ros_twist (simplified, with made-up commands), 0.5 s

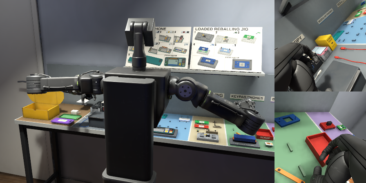R 490 -557 77, 25 16 -95, 53 -84 0, 6, tips 15 26 90, 15 53 92, 5 36 63, -8 34 56, -18 33 50. L 385 417 173, 15 -30 -94, -81 51 -29, 39, tips 12 -4 96, 12 -74 97, 5 -36 62, -8 -33 55, -18 -33 49. Base. Camera -1007 -287 667, 93 26 -26, 27 -96 0

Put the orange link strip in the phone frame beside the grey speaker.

right_twist: {linear: {x: 0.006, y: 0.004, z: -0.031}, angular: {x: -0.05, y: 0.07, z: 0.00}}
right_gripper: {position: 0.006}
right_thumb: {thumb_x: 0.000, thumb_y: 0.000, thumb_z: 0.000}
right_index: {index_x: 0.000, index_y: 0.000, index_z: 0.000}
right_middle: {middle_x: 0.000, middle_y: 0.000, middle_z: 0.000}
right_ring: {ring_x: 0.000, ring_y: 0.000, ring_z: 0.000}
right_little: {little_x: 0.000, little_y: 0.000, little_z: 0.000}
left_twist: {linear: {x: 0.001, y: 0.000, z: 0.000}, angular: {x: 0.00, y: 0.00, z: 0.00}}
left_gripper: {position: 0.039}
left_thumb: {thumb_x: 0.000, thumb_y: 0.000, thumb_z: 0.000}
left_index: {index_x: 0.000, index_y: 0.000, index_z: 0.000}
left_middle: {middle_x: 0.000, middle_y: 0.000, middle_z: 0.000}
left_ring: {ring_x: 0.000, ring_y: 0.000, ring_z: 0.000}
left_little: {little_x: 0.000, little_y: 0.000, little_z: 0.000}
cmd_vel: {linear: {x: 0.000, y: 0.000}, angular: {z: 0.000}}
